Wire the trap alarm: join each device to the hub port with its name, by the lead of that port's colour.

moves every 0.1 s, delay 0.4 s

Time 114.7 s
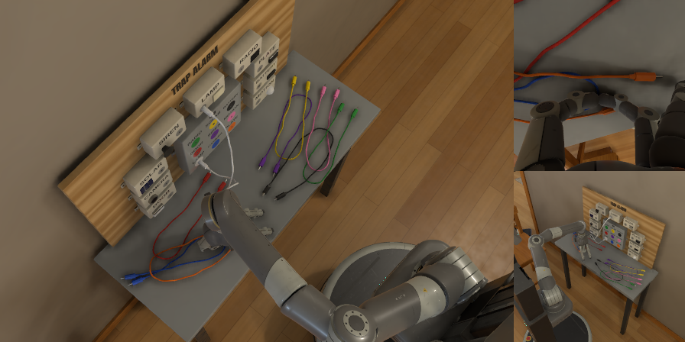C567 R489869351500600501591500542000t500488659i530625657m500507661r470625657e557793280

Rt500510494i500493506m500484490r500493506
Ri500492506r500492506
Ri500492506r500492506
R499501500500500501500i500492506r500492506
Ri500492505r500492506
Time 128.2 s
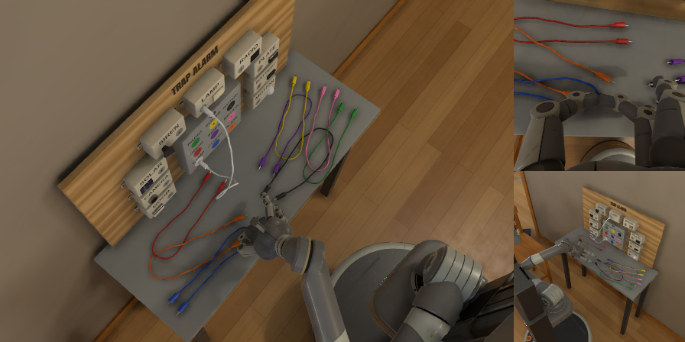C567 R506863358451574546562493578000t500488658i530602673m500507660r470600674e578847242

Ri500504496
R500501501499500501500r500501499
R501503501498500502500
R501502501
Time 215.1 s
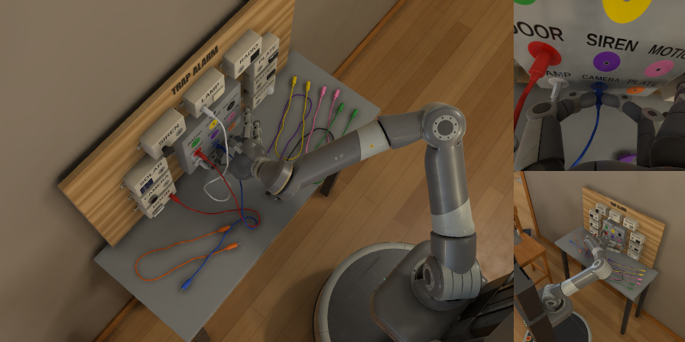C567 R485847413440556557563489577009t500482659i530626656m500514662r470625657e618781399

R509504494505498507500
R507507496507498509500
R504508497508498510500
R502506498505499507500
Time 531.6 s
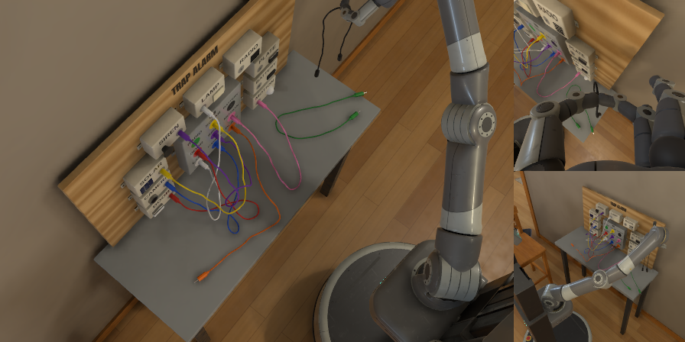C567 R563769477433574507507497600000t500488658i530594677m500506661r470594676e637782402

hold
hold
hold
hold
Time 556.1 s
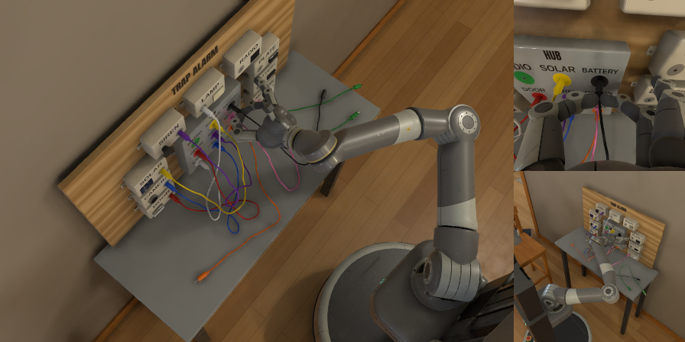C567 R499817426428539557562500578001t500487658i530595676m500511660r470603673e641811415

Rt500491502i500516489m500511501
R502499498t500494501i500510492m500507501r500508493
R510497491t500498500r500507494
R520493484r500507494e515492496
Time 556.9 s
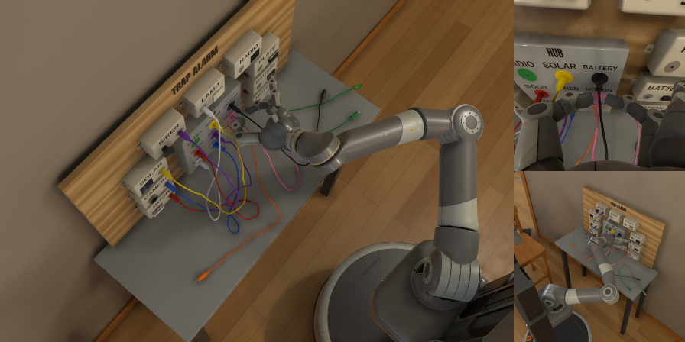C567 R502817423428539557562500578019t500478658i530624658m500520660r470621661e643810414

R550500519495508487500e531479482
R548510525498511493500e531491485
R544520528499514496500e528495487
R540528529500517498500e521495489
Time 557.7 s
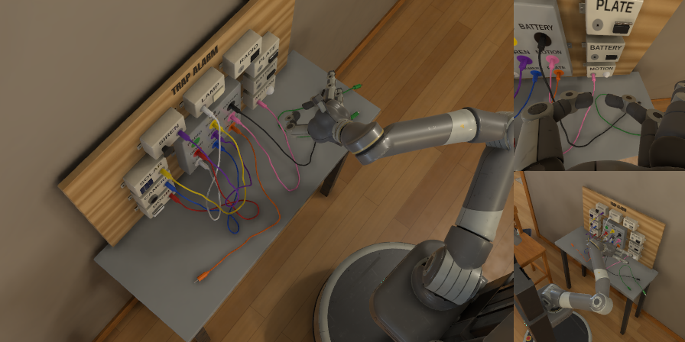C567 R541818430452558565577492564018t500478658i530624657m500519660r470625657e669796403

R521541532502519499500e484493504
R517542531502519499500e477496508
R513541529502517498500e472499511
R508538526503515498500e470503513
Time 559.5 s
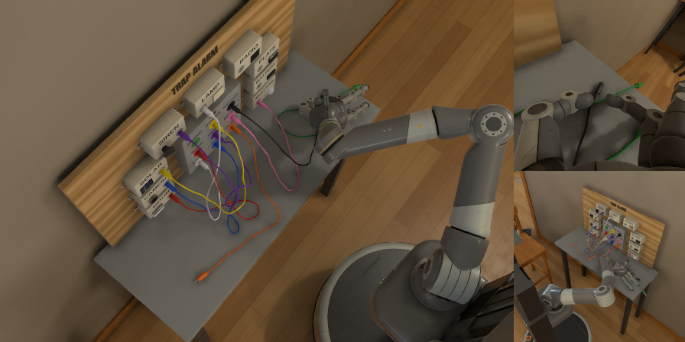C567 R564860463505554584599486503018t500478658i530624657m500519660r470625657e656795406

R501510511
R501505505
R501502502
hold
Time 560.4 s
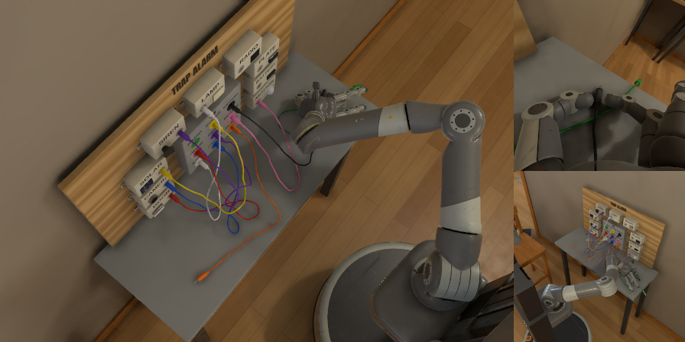C567 R564867471526554580596481482018t500478658i530624657m500519660r470625657e639795409

Rm500495500
Rt500504500m500499500
Rt500501498i500499500m500496497r500499501
Rt500505496i500495504m500489493r500494505
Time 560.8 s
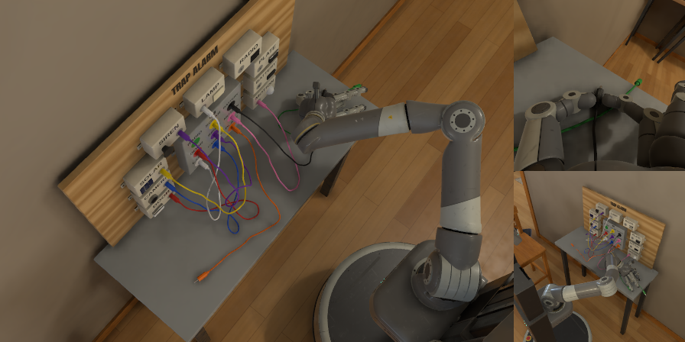C567 R564867471526554580597481482009t500482658i530624657m500514660r470625657e639795409

Rt500509494i500493506m500482489r500493506
Rt500510494i500492506m500481489r500492506
Rt500509495i500492506m500483490r500492506
Rt500510493i500492506m500482488r500492506
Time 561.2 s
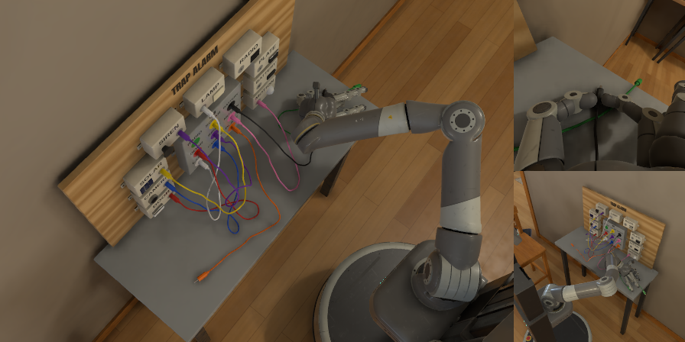C567 R564867471526554580596481482006t500484658i530623658m500513660r470624657e639795409

Ri500492505r500492505
Ri500492505r500492505
Ri500492505r500492505
Ri500492505r500492505
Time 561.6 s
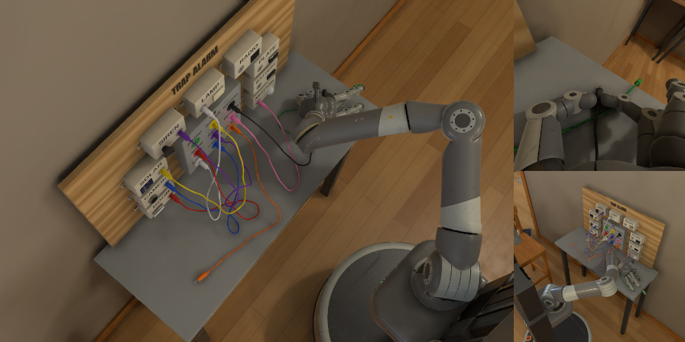C567 R564867471526554580596480482006t500483658i530614665m500513660r470615664e639795409

Rt500510494i500492504r500492505
Ri500494503r500492505
R500501500501500501500i500495502r500492505
hold
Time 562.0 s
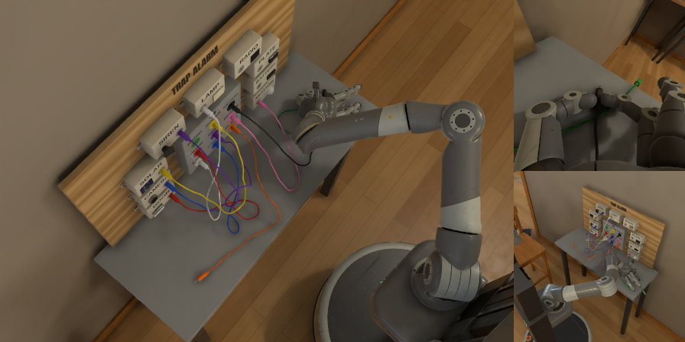C567 R564867471526554580596480482006t500483658i530604672m500513660r470608669e638795409

R499499500t500512492m500479485
R499486499500499502500t500516490m500473481e507494497
R498470497500497502500t500517489m500473480e514487493
R498456488500492503500t500517490i500499501m500473481r500496502e527481488
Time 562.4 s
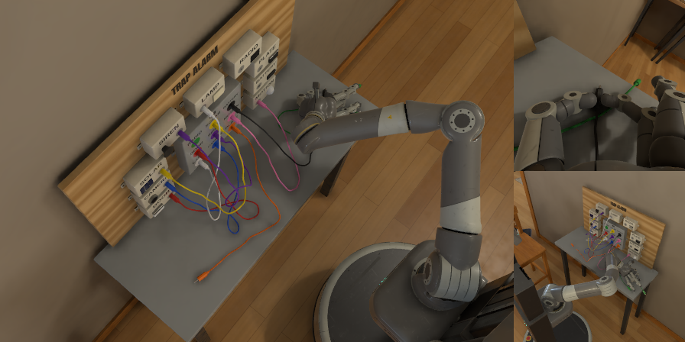C567 R564867471527553580596480482006t500483658i530597675m500513660r470606671e638795409

R496449479499485505500t500514492i500496502m500477485r500496502e541482485
R494451469497478506500t500510494i500494502m500482489r500495502e555494485
R490458463496472506500t500511493i500497501m500481488r500497501e561510488
R486464460496469506500t500513492i500501500m500478486e558526493
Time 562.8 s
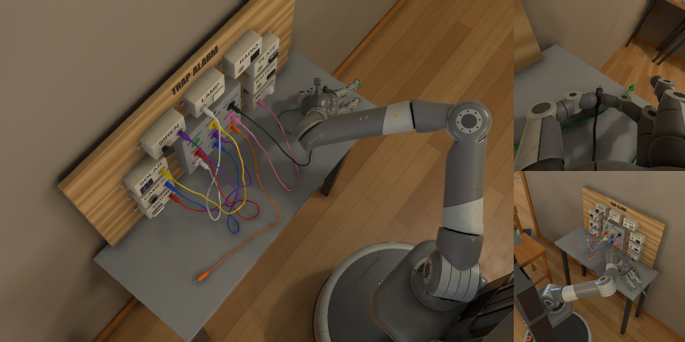C567 R564858469523554581597481485006t500484658i530596676m500513660r470600674e641792408

R481468460496468505500t500515491i500503499m500475483r500499500e548537499
R474472463497467504500t500517490m500473481e532544505
R466475469498467504500t500518488i500501499m500471478e515547511
R455484482499471505500e494546518
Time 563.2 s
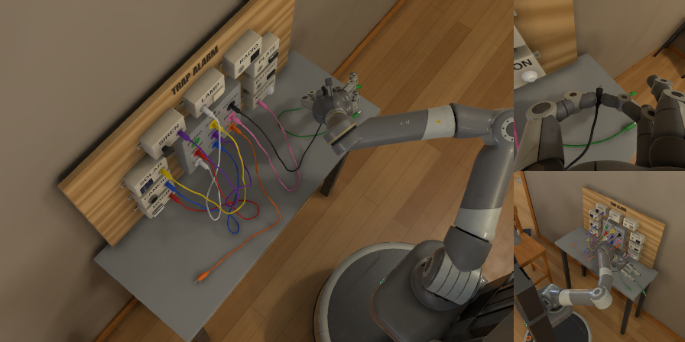C567 R559838455489559580597489521006t500484658i530591678m500512661r470595676e662789402

R446494496500476505500e475543523
R444504512500485504500i500501500e464537524
R450508523500493503500e460527520
R462509524500497502500
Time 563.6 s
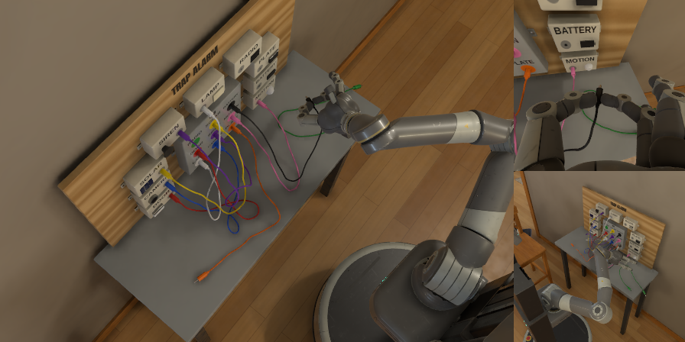C567 R546826440451560563577496564005t500484658i530593677m500512661r470594677e676806403

R474505519
R486502510
hold
R499501500t500517489i500499500m500472480
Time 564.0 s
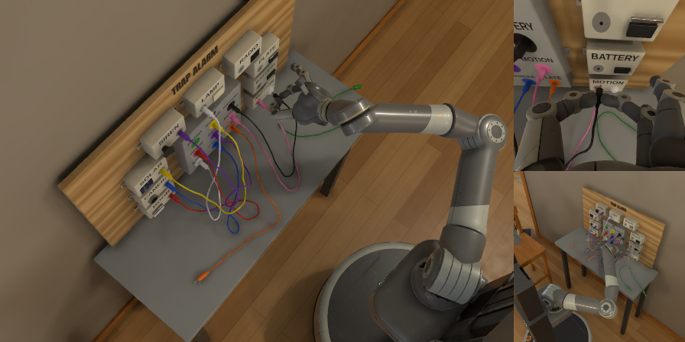C567 R524828445437558552564499577005t500484658i530595676m500512661r470594677e662820412

Rt500514491i500496501m500477484r500497501
Rt500510493i500494502m500482488r500495502
Rt500509495i500498501m500485491r500497501
Ri500514493r500515493
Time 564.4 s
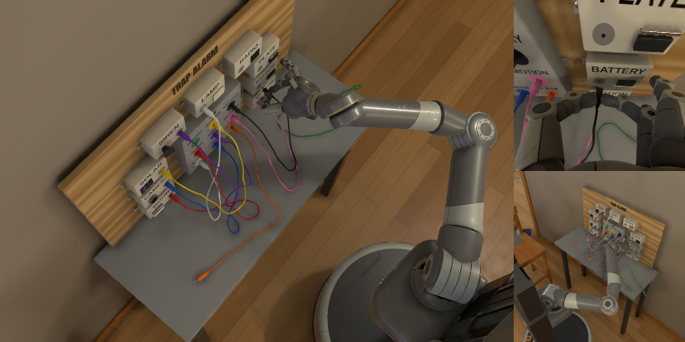C567 R519828449437557552563500577005t500484658i530595676m500512661r470594677e656821414

Ri500518491m500485490r500518491
Ri500517491r500517491
Ri500517489r500516489
Ri500516489r500516488
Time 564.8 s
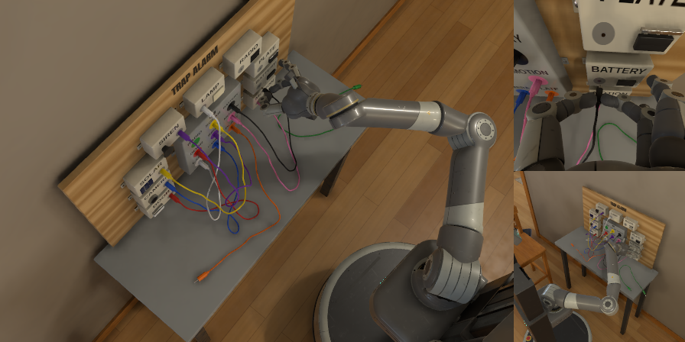C567 R519828449436557552563500577006t500484658i530591678m500512661r470591678e656821414

Ri500513490r500514489
Ri500509492
Rr500505496
hold
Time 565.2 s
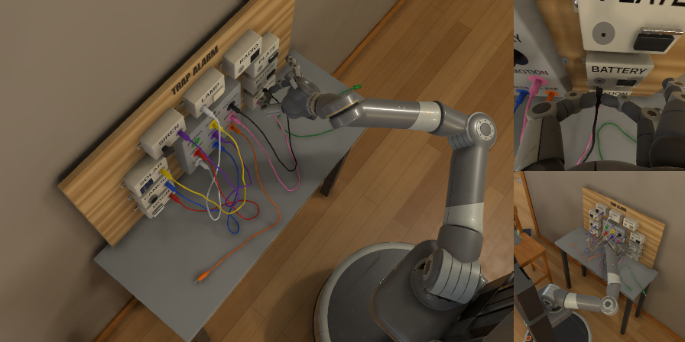C567 R519828449436557552563500577006t500484659i530614665m500512661r470614665e656821414

hold
R500500501499497503500
R499500502499494506500
R498500504
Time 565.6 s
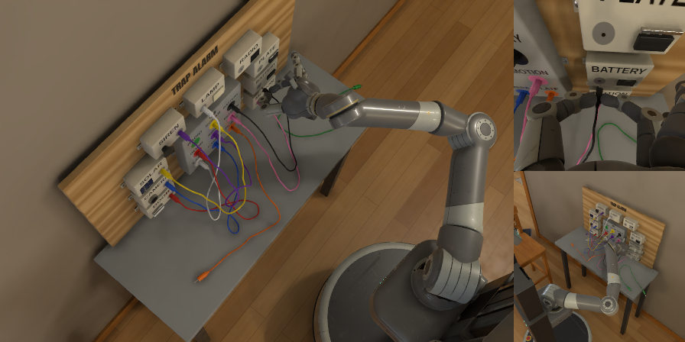C567 R519828449436557552563500577006t500484659i530625656m500512661r470626656e656821414

R497500503500498501500e499508501
R497500501e497504501
R498500502e497502501
R497499502
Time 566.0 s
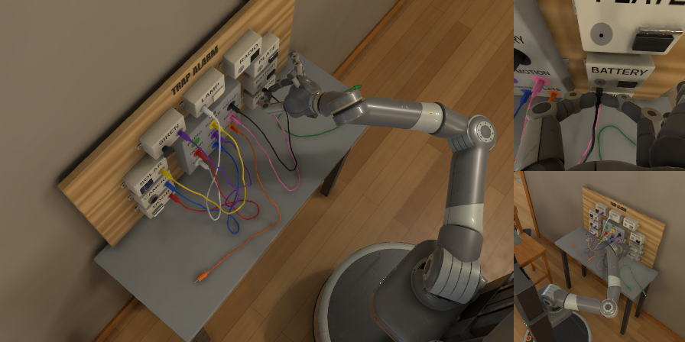C567 R518829450431554548559504581006t500484659i530626655m500512661r470626655e658826414

R497500502
hold
hold
hold
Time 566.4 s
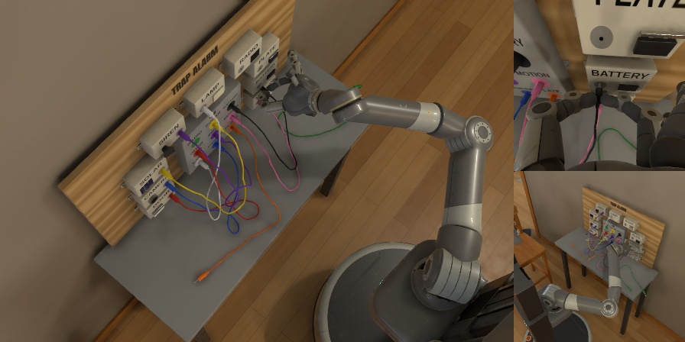C567 R517828450431554547558504581005t500483659i530626655m500512660r470626655e657828415

hold
hold
R508501495500501500500
R518503489501502500500
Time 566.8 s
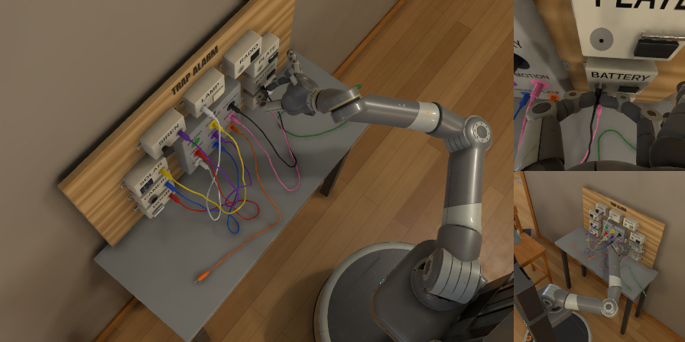C567 R516828451431554547558504581005t500482660i530626655m500510658r470626655e656828415

R528508487502504499500e524501493
R533515488502507497500e527502492
R535522491503509496500e526500491
R535527494504511496500e522498491
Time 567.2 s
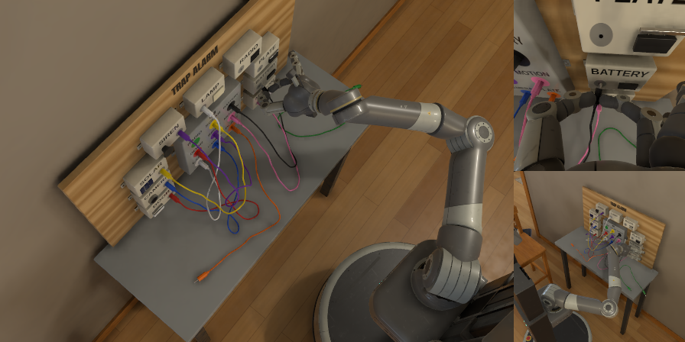C567 R519829449431554548559503580004t500482660i530626655m500510658r470626655e657828415

R533532497504512495500e518496492
R530535499503512495500e513498494
R526538500503512495500e506501497
R522540500502510495500e502506499
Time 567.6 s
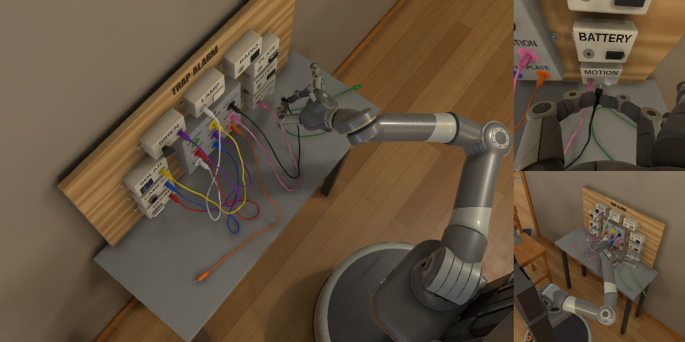C567 R534836445439554558568498573004t500482660i530626655m500510658r470626655e669828411

R516539500502508496500e502508500
R511535500501506498500e498512501
R506527500500504498500
R503519500
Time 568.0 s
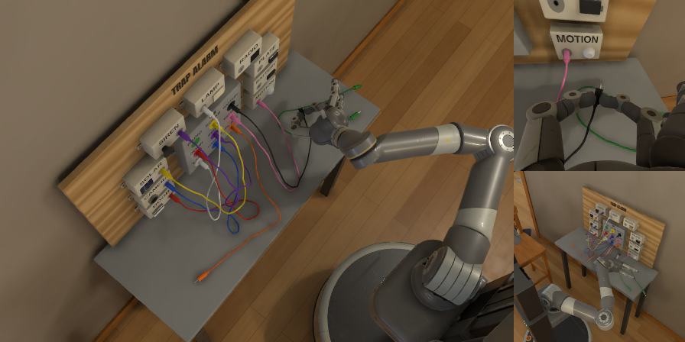C567 R546852445454554570579489560004t500482660i530626655m500510658r470626655e675829409

R501511499
R500505499
Ri500500501
hold
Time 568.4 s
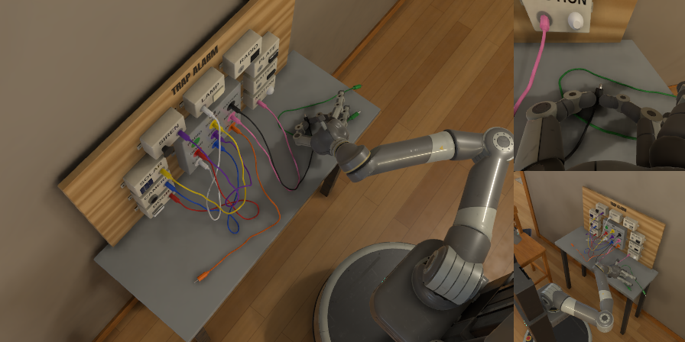C567 R551866445461554574583486554004t500482660i530626655m500509657r470626655e676833409

Ri500500501
R500504500500500500500
hold
Ri500502498
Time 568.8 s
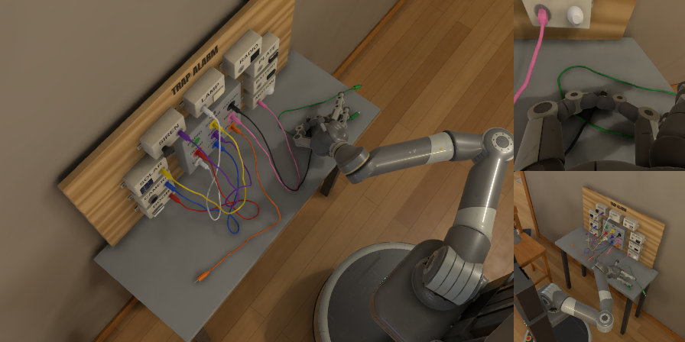C567 R551866445461554575583486554000t500485658i530627655m500504653r470626655e675834409

R500500500
hold
Ri500502498
hold
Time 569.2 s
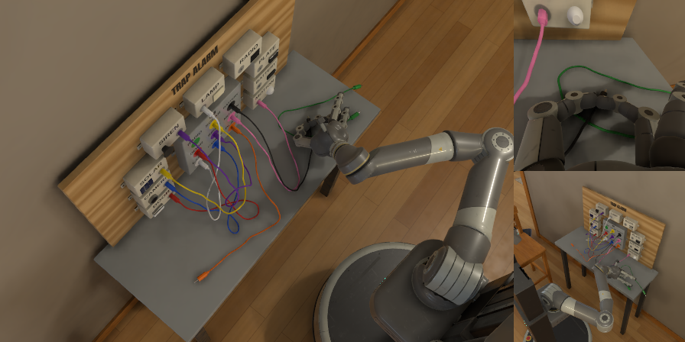C567 R551866445461554575583486554000t500485658i530625657m500504654r470626655e675834409

hold
R500495499500502500500t500495500i500500499m500513506r500498501
R500490496500506500500t500492501m500515506
R500488490500513500500r500499501e471475511
R500490485500520500500t500496500i500503498m500507502e453462514
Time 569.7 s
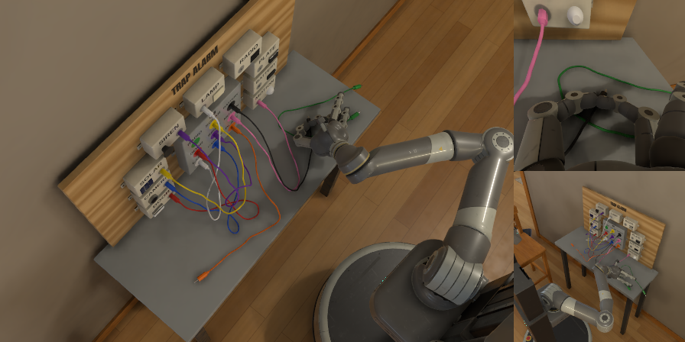C567 R551866445461554575583486554000t500486658i530625657m500504654r470626655e675834409

R499492484500523500500i500503497e442451511
R499494484500523499500i500504496e440442504
R499495487500520499500i500502498e447445497
R499496490500516499500e458456493
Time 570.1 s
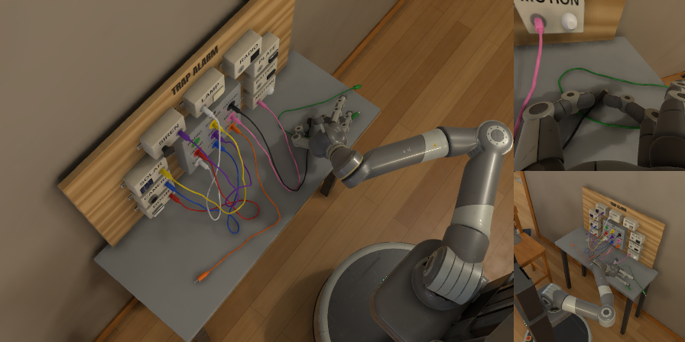C567 R552863442472554579590487542015t500479658i530621660m500518660r470625656e670828411

R500498494500510499500
hold
hold
hold
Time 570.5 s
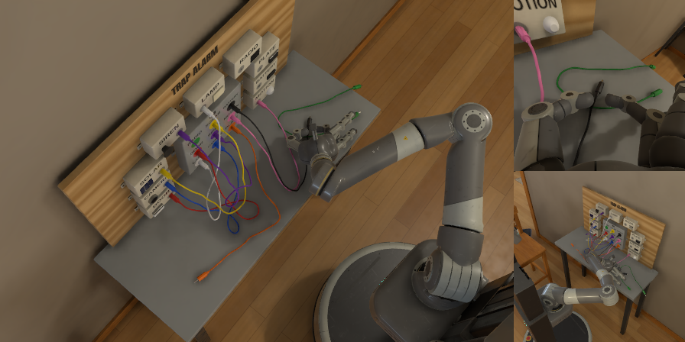C567 R552861436497554584598487512017t500479658i530625657m500519660r470625657e647806413

hold
R498501502500506500500
R497503506500512501500
R496506511500513500500e473489495
